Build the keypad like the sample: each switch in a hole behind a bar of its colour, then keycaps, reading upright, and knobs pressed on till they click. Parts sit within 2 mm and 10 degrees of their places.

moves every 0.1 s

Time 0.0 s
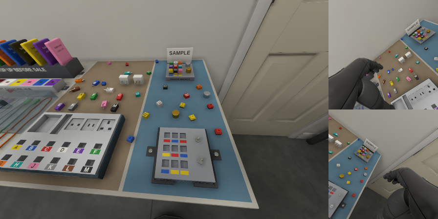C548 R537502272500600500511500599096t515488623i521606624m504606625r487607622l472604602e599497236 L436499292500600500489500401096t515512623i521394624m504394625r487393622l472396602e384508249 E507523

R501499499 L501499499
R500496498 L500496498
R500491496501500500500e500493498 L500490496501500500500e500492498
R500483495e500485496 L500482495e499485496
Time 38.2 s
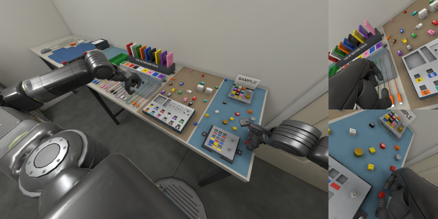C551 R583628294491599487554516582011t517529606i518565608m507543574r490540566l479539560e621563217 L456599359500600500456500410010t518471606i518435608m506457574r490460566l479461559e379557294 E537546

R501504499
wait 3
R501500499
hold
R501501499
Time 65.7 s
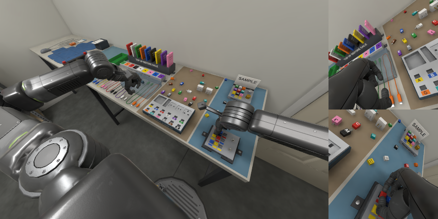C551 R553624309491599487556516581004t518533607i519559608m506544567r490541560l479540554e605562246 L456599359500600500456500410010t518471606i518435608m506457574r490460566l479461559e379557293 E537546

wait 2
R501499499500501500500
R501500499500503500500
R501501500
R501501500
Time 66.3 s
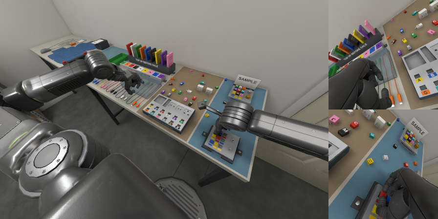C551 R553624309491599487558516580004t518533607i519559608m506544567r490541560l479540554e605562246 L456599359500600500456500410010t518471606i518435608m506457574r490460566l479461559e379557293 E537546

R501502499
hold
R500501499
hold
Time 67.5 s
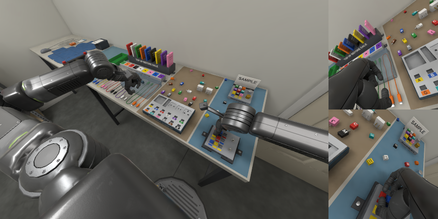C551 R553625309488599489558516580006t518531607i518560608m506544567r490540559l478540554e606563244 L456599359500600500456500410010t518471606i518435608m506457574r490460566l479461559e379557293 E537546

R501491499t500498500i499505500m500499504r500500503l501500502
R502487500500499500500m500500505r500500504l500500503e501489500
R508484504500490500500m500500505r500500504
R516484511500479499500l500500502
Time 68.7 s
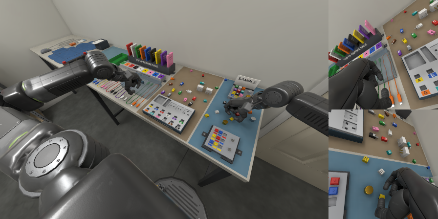C551 R577622325506599485460516590011t518529607i517565608m506544574r490540566l479539559e610563238 L456599359500600500456500410010t518471606i518435608m506457574r490460566l479461559e379557293 E537546

R509515504501487500500e495512505
R504514501501494500500
R501512499
R500509499
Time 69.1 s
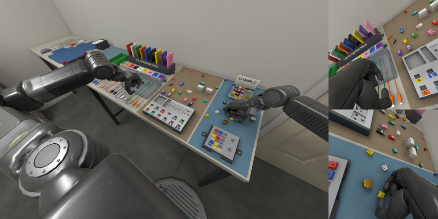C551 R579628327508599486449516585011t518529607i517565608m506544574r490540566l479539560e609568240 L456599359500600500456500410010t518471606i518435608m506457574r490460566l479461559e379557293 E537546

hold
hold
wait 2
R501499499
Rt500505500i501494500
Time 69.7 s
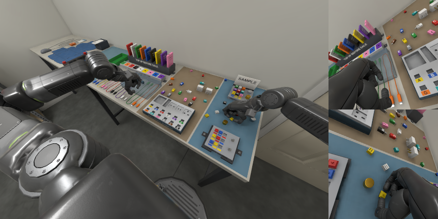C551 R579630327508599486449516585011t518529607i517565608m506544574r490540566l479539560e609568240 L456599359500600500456500410010t518471606i518435608m506457574r490460566l479461559e379557293 E537546

hold
hold
Ri501494499
Rt500497499i500498499
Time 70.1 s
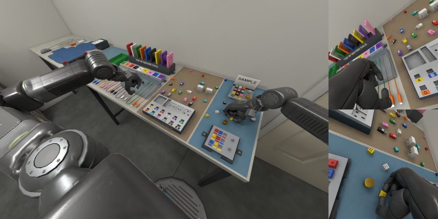C551 R579630327508599486449516585004t517533607i518559609m506544574r490540566l479539560e609568240 L456599359500600500456500410010t518471606i518435608m506457574r490460566l479461559e379557293 E537546

Rt500500498i500497498m500500498r500500498l500501499
Rm500500497r500500497l501500497
Rt500504499i500497499m500500497
Rm500500497r500500497l501500497
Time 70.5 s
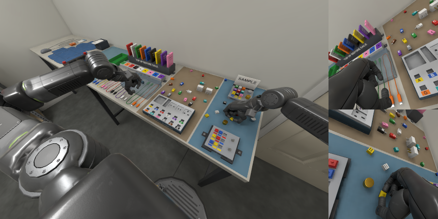C551 R579630327508599486449516585004t517532606i518559608m506544571r490540563l479539557e609568240 L456599359500600500456500410010t518471606i518435608m506457574r490460566l479461559e379557293 E537546

Rm500500497r500500497
Rm500500497l500501498
Rm500500497r500501498l500501498
hold
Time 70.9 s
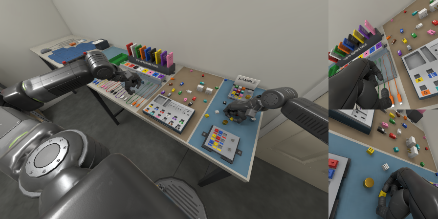C551 R579630327508599486449516585004t517533607i518559608m507544567r491541560l479540554e609568240 L456599359500600500456500410010t518471606i518435608m506457574r490460566l479461559e379557293 E537546

R500498499
R500497499i501496498r499501499
R500496499
R500493498
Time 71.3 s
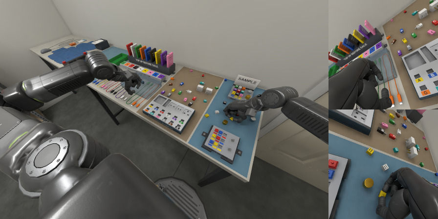C551 R579629327508599486449516585004t517533607i518559608m507544567r490542559l479540554e609568240 L456599359500600500456500410010t518471606i518435608m506457574r490460566l479461559e379557293 E537546

R499488497500502500500
R495481491500508500500
R489477483500515500500
R481476472500524500500
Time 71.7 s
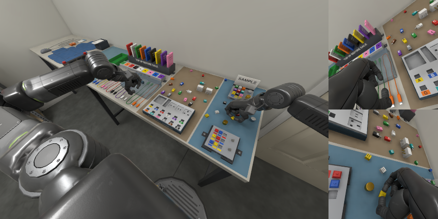C551 R577623324507599485458516589004t517533607i518559608m507544567r490542559l479540554e611564237 L456599359500600500456500410010t518471606i518435608m506457574r490460566l479461559e379557293 E537546

R475479464500531500500e513489481
R471484458500537500500e510494484
R470489457500540500500
R468494455500541500500
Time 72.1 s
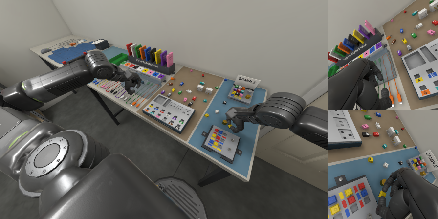C551 R564616307499599485510515598004t517533607i518559608m507544567r490542559l479540554e615560231 L456599359500600500456500410010t518471606i518435608m506457574r490460566l479461559e379557294 E537546

R468499455499541501500
R472505459499537501500
R478509467499530500500e489502519
R485513477499521500500e489501517
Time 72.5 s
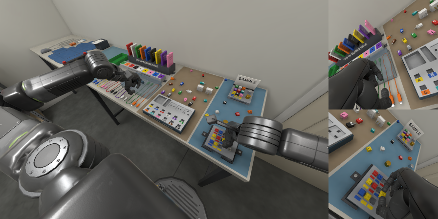C551 R553618292492599487553515583003t517533607i519558608m507544567r490542559l479540554e613561235 L456599359500600500456500410010t518471606i518435608m506457574r490460566l479461559e379557294 E537546

R491514487499512500500e493504511
R496514494e495507506
R499512497
R501507499
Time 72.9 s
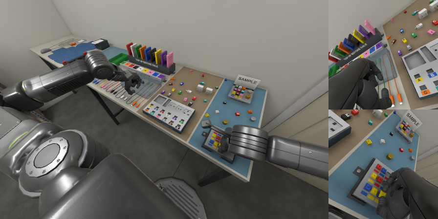C551 R552623290491599487559516579003t517533607i519558608m507544567r490542559l479540554e611563238 L456599359500600500456500410010t518471606i518435608m506457574r490460566l479461559e379557293 E537546

hold
hold
hold
R501500500500502500500
R501500500500503500500
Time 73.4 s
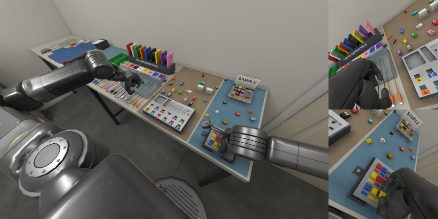C551 R552624290490599487560516579003t517533607i519558608m507544567r490542559l479540554e611564238 L456599359500600500456500410010t518471606i518435608m506457574r490460566l479461559e379557294 E537546

R500501500
R500502499
R500503499
hold
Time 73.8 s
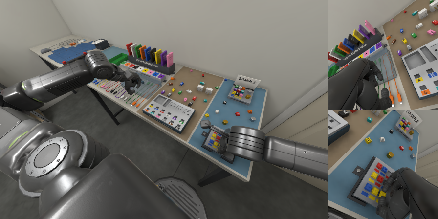C551 R552625290490599487561516578003t517533607i519558608m507544567r490542559l479540554e611564238 L456599359500600500456500410010t518471606i518435608m506457574r490460566l479461559e379557293 E537546

hold
hold
R501500499502501502500t500501499i500498499
R501500499503501503500t501500500i500499500
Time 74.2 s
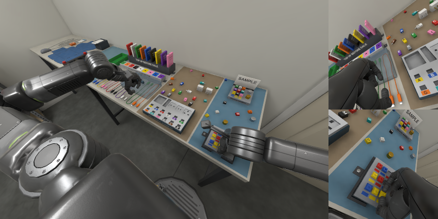C551 R552625290489599489561516577004t517533607i518559608m507544567r490542559l479540554e611565238 L456599359500600500456500410010t518471606i518435608m506457574r490460566l479461559e379557293 E537546

R501499499t500499500i500501500
Rt500498500i500502500
R500498500t500497501i500503500
R500496500t500497500i500503500
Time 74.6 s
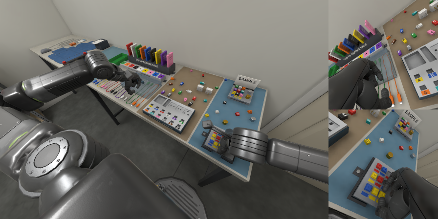C551 R552625290488599490561516577007t518530607i518561608m507544567r490542559l479540554e612565237 L456599359500600500456500410010t518471606i518435608m506457574r490460566l479461559e379557294 E537546

R501492499i500505500m500500503r500500502l500500502
R501487499i499504499m500500505r500498503l500500503
R501477499499500499500m500500506r500498504
R500468499r500498503
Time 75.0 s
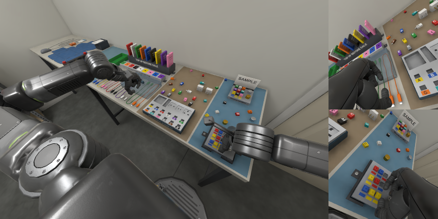C551 R552618290488599489561516577011t518529607i517565608m507544572r490540563l478540557e612563237 L456599359500600500456500410010t518471606i518435608m506457574r490460566l479461559e379557294 E537546

R500464499498499498500m500500503r500500502l500500502e498475505
R500469499r500500502e498477504
R500480500
Ri500499500r500501502
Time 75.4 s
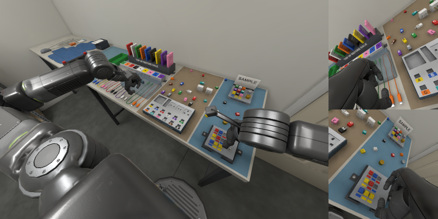C551 R552608290490599488561516578011t518529607i517565608m507543574r490540565l478540558e611555238 L456599359500600500456500410010t518471606i518435608m506457574r490460566l479461559e380557293 E537546

R501498499l501499501
hold
hold
B500503497
